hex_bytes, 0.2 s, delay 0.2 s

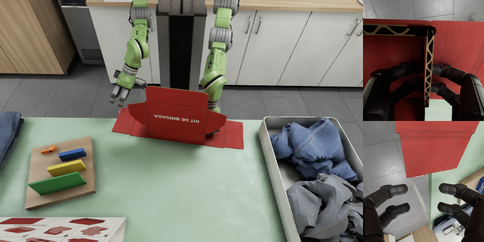R -262 733 689, -41 85 -33, -4 -38 -92, 48, tips 18 -32 131, 18 32 130, -18 32 130, -18 -32 130. L 121 788 574, -3 99 -15, 99 1 -14, 0, tips 19 8 129, 18 -5 129, -18 -6 130, -18 8 131. Base. Camera 1590, 2 78 62, 100 -3 0

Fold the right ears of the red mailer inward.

7FE7FD7FD8008008009E980080080080080080080080080080080080087B8007EC7D7806766FFF800800800800800800800800800800800800800800800
